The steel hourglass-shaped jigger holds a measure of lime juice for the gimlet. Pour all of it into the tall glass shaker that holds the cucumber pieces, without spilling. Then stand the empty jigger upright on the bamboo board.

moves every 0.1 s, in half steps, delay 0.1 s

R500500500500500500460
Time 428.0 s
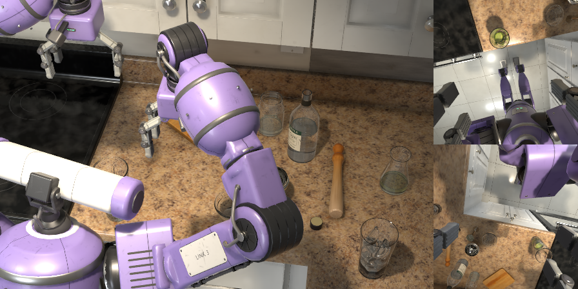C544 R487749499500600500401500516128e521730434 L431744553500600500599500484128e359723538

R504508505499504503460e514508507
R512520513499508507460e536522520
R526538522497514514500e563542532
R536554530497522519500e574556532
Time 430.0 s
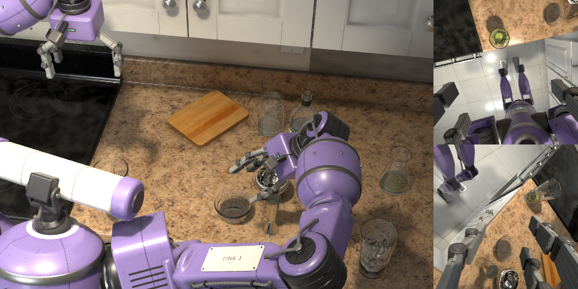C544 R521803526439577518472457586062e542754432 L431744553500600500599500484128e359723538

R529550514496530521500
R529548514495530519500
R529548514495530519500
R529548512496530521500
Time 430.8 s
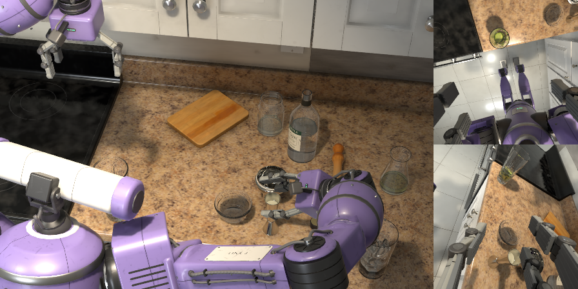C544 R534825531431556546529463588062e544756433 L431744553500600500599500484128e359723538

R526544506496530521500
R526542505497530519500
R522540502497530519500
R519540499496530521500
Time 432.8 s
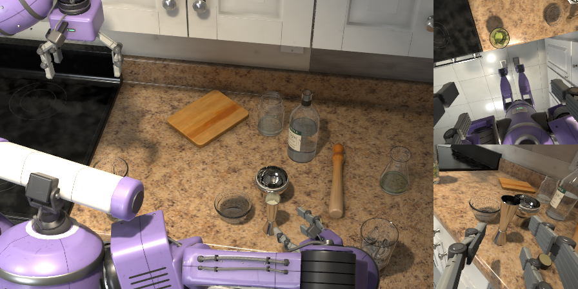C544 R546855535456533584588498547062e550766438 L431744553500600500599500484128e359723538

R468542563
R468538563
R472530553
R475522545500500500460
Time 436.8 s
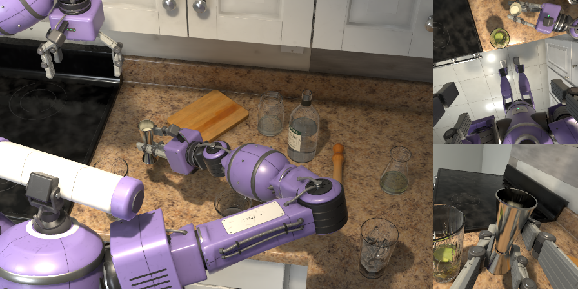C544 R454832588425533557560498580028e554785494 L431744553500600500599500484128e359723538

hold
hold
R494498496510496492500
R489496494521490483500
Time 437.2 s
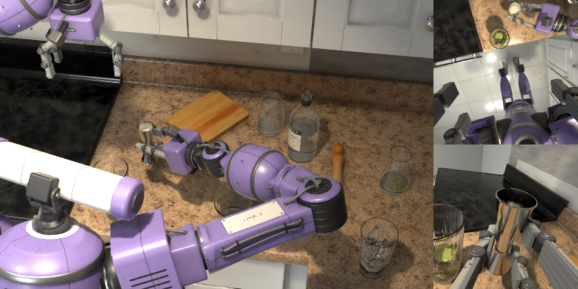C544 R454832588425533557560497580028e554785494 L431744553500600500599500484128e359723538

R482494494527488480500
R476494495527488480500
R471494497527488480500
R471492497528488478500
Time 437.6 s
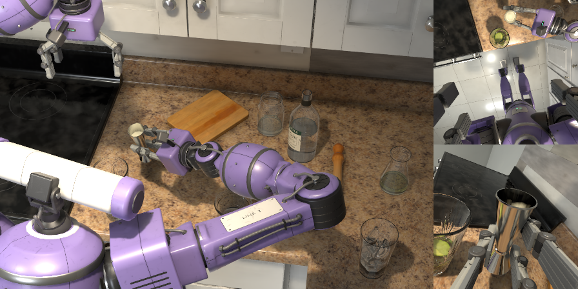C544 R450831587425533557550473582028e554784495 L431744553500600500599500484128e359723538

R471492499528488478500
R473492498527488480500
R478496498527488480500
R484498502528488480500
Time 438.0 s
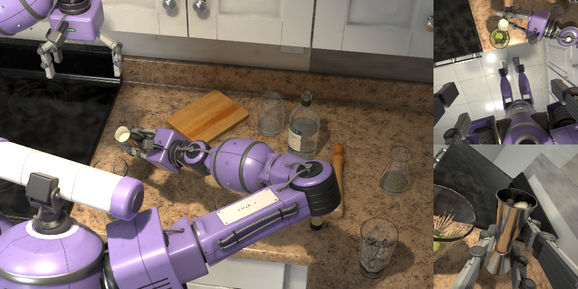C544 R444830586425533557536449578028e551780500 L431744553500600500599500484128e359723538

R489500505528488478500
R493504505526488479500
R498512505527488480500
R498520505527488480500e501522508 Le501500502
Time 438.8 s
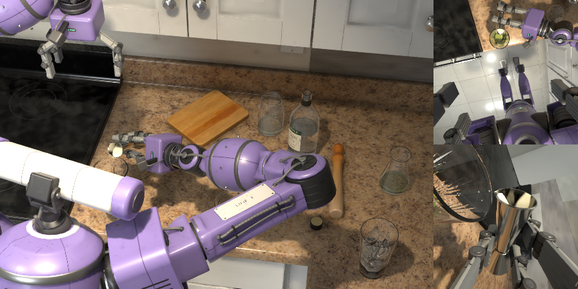C544 R441833588424533557502414552028e549781505 L431744553500600500599500484128e359724538

R493492499526488479500e492480508
R493488499528488480500e492484506
R493486499528488480500e494478502
R492486497528488478500e493474503
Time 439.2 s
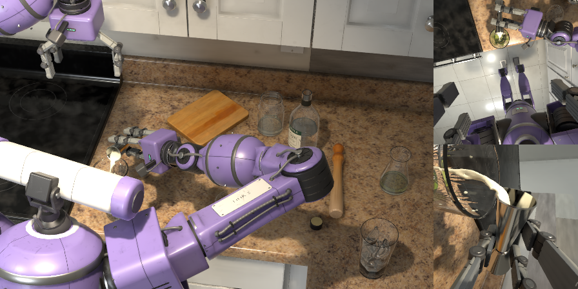C544 R439831588425533557481406529028e547775507 L431744553500600500599500484128e359723538

R490486496526488479500e491470504
R490484496527488480500
R492482497527488480500
R492482497528488480500
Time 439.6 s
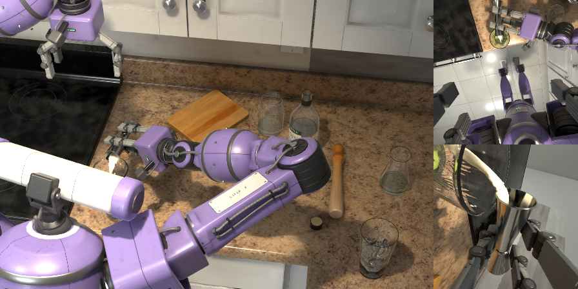C544 R437828587425533557467406510028e545771508 L431744553500600500599500484128e359724538

R491486493528488478500
R488486492526488479500
R488484492525490481500
R491486493524490484500
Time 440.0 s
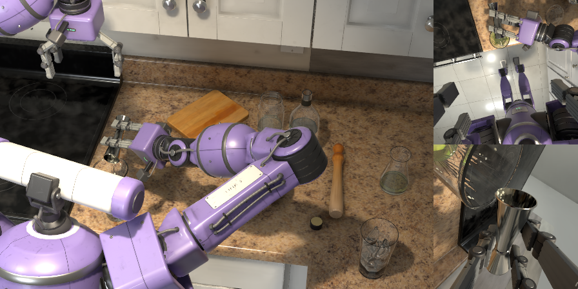C544 R435825586425533557452413488028e542764509 L431744553500600500599500484128e359724538

R496492495515494489500
R499498498505498496500
hold
hold
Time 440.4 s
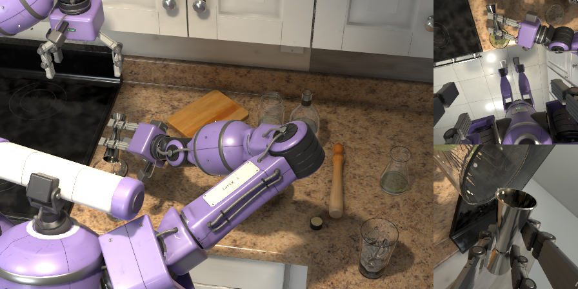C544 R434823585425533557447418478028e541761509 L431744553500600500599500484128e359724538

hold
hold
hold
hold
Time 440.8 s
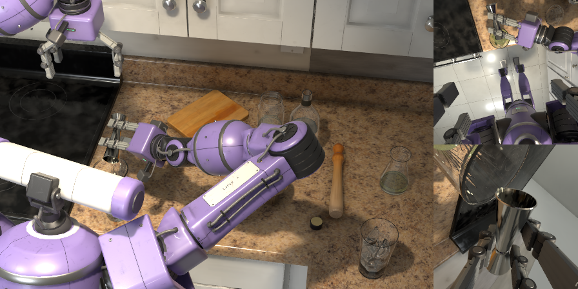C544 R434823585425533557447418478028e541761509 L431744553500600500599500484128e359724538

hold
hold
hold
hold
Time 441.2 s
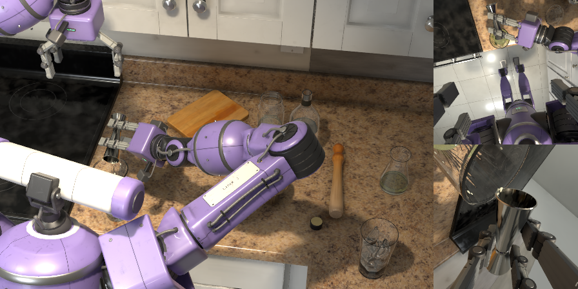C544 R434823585425533557447418478028e541761509 L431744553500600500599500484128e359724538

R502496504489504509500
R506492508478510515500
R510488513473514520500
R512484519474514521500
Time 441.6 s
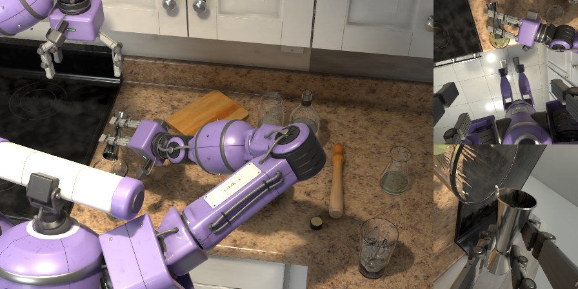C544 R435822586425533557453412490028e541762508 L431744553500600500599500484128e359724538

R519486525472514522500
R524486531472516522500
R529486538474516521500
R532488545474516521500
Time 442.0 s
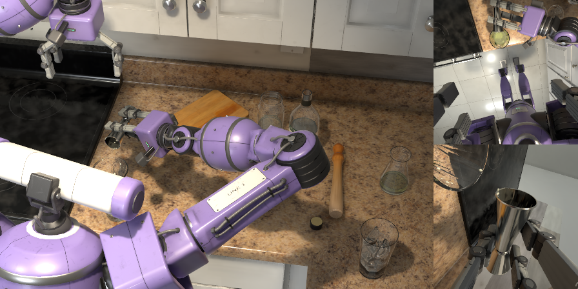C544 R440819594426533559471406516028e544766506 L431744553500600500599500484128e359724538

R539494553474516521500
R544498560475518523500
R551502566475518523500
R553506571475518523500
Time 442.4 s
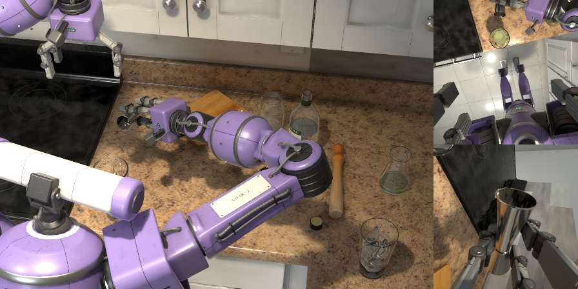C544 R449818606428533561490408538028e547775507 L431744553500600500599500484128e359724538

R558514578475518523500
R559520582475518523500
R562526583477518523500e490536528
R564530582477518523500e485534532
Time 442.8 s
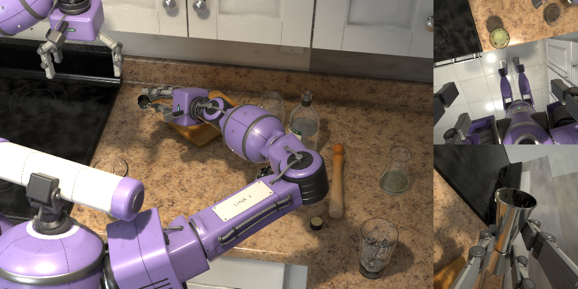C544 R461821622430533564509416553028e546783511 L431744553500600500599500484128e359724538

R561534581477518523500
R560542577475518523500
R557542576477518523500
R555548570477518523500
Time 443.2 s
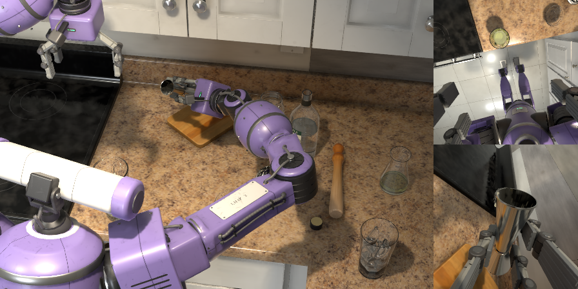C544 R474829639432533566530431566028e542791518 L431744553500600500599500484128e359724538

R547550563476518525500
R543550556476518525500
R538550549478518524500
R532550541478518524500
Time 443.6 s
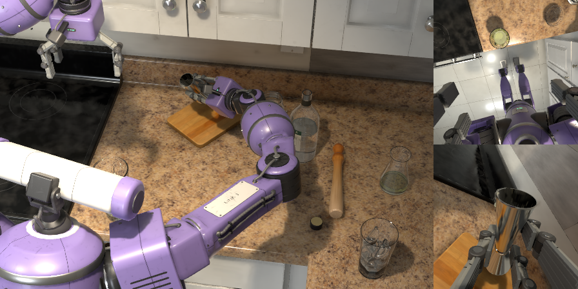C544 R484840652434533568550451572028e535801527 L431744553500600500599500484128e359724538

R526548532476516525500
R521546526476514525500
R515542520476514525500
R511536515476514525500
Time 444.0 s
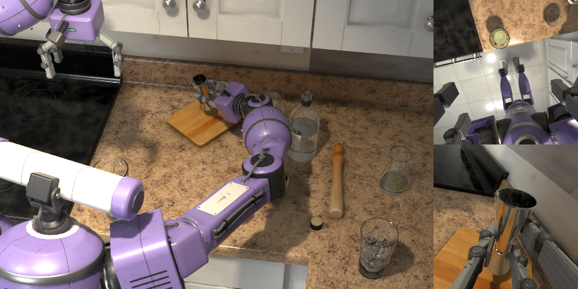C544 R490851659436533569565476572028e527808534 L431744553500600500599500484128e359724538

R508526510479512522500
R504520505483510518500
R503522501489506511500
R500528500
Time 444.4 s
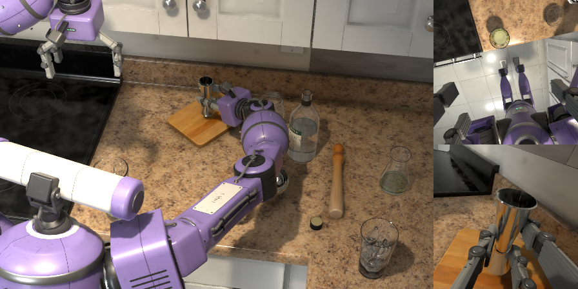C544 R491856661436533570573497568028e522812537 L431744553500600500599500484128e359724538

R500528500
R500522500
R500514500
R500508500
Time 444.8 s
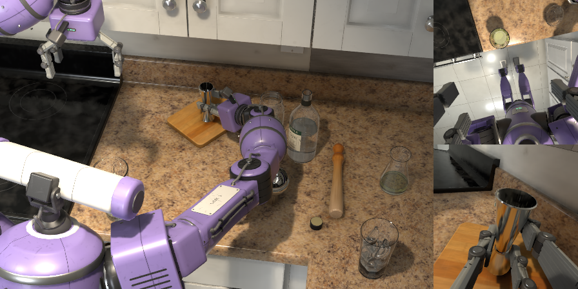C544 R491862661436533570573498568028e520816538 L431744553500600500599500484128e359724538

R500504500
R500504500
hold
hold
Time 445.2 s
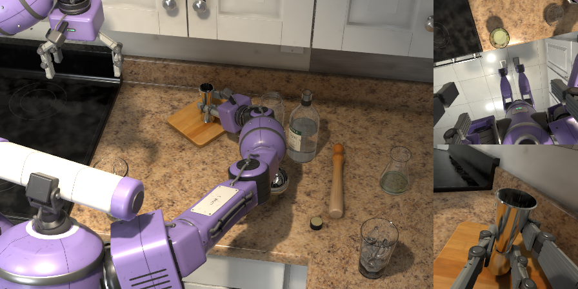C544 R491862661436533570573498568028e519817538 L431744553500600500599500484128e359724538

hold
hold
hold
hold
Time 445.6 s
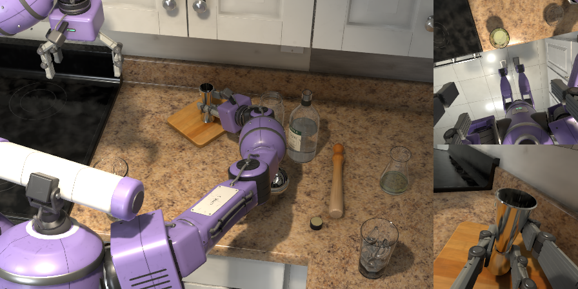C544 R491862661436533570573498568028e519817538 L431744553500600500599500484128e359724538

R500504500499500498530
hold
hold
hold
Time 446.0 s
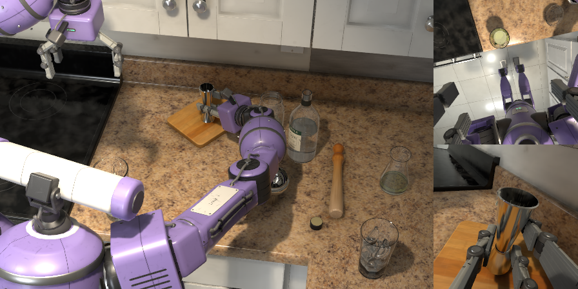C544 R492863661436534570573498568037e519817538 L431744553500600500599500484128e359724538

hold
hold
R506496493500500500532e508490494
R518490480e529482482
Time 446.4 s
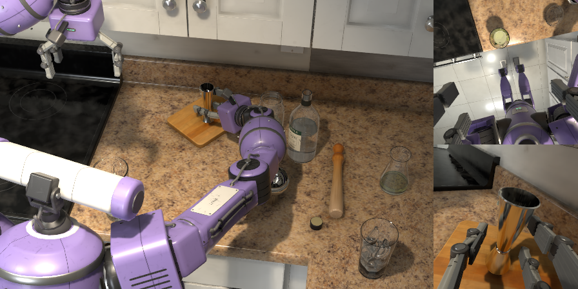C544 R491863661436533569573498568061e519817538 L431744553500600500599500484128e359724538

R535480464e555474465
R548472448
R553462444
R553452444
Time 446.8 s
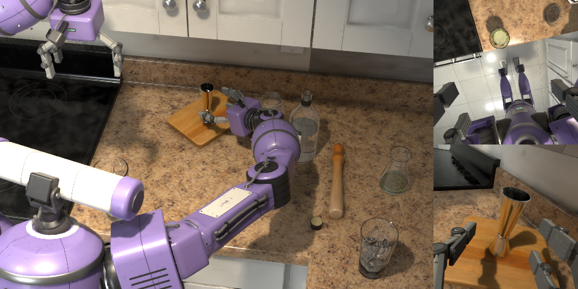C544 R500858652437534570574498568090e530811531 L431744553500600500599500484128e359724538

R547450446
R545442451
R538442461
R528448469
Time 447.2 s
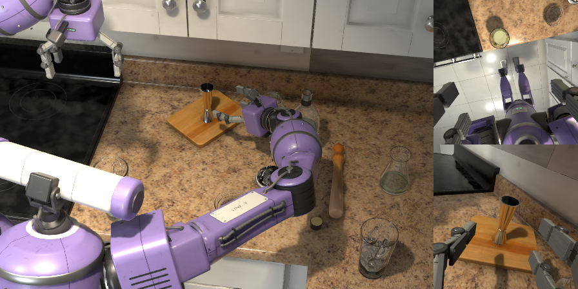C544 R511845640437534570574498567090e544800516 L431744553500600500599500484128e359724538

R516466481
R508484492
hold
hold
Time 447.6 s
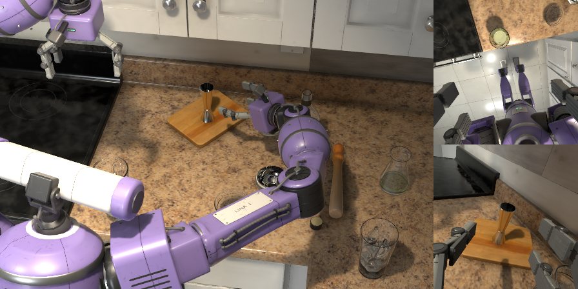C544 R513840637437534570573498568090e546797513 L431744553500600500599500484128e359724538

hold
hold
hold
hold
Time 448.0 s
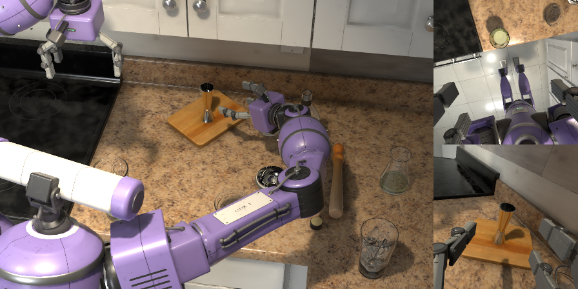C544 R513840637436534570573498568090e546797513 L431744553500600500599500484128e359724538

hold
hold
hold
hold
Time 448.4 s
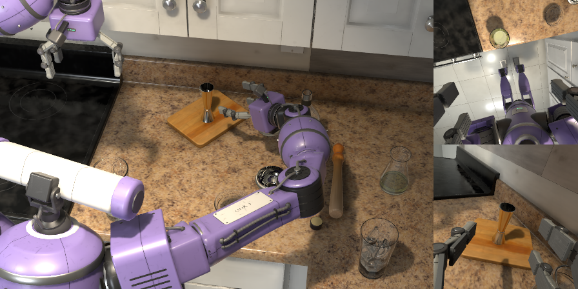C544 R513840637436534570573498568090e546797513 L431744553500600500599500484128e359724538

hold
hold
hold
hold
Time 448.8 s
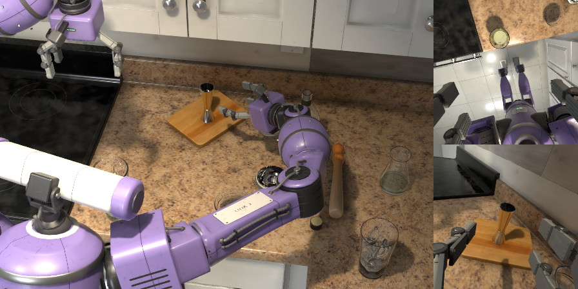C544 R513840637436534570573498568090e546797513 L431744553500600500599500484128e359724538

hold
hold
hold
hold
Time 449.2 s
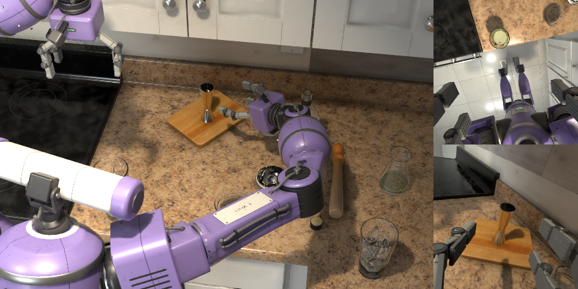C544 R513840637436534570573498568090e546797513 L431744553500600500599500484128e359724538

hold
hold
hold
hold
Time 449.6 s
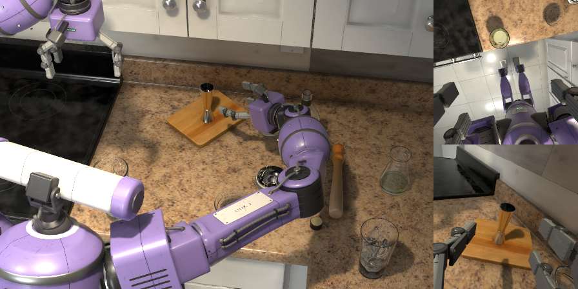C544 R513840637436534570573498568090e546797513 L431744553500600500599500484128e359724538

hold
hold
hold
hold
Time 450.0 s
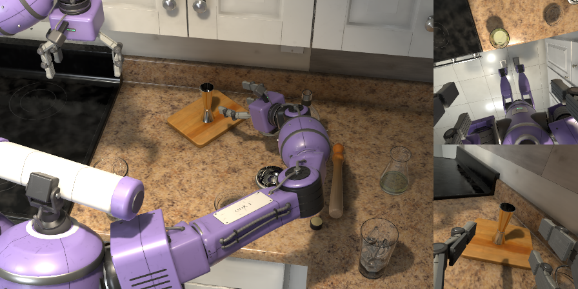C544 R513840637436534570573498568090e546797513 L431744553500600500599500484128e359724538

hold
hold
hold
hold
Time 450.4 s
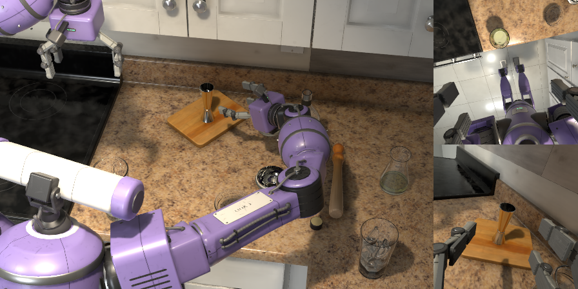C544 R513840637436534570573498568090e546797513 L431744553500600500599500484128e359724538

hold
hold
hold
hold
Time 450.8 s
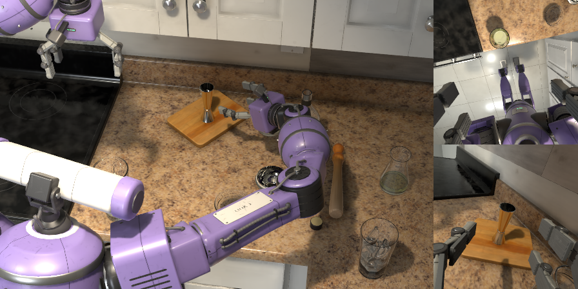C544 R513840637436534570573498568090e546797513 L431744553500600500599500484128e359724538

hold
hold
hold
hold
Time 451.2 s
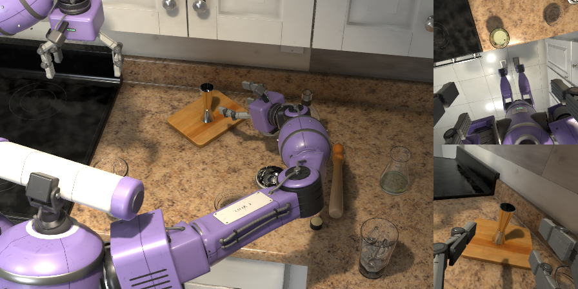C544 R513840637436534570573498568090e546797513 L431744553500600500599500484128e359724538

done
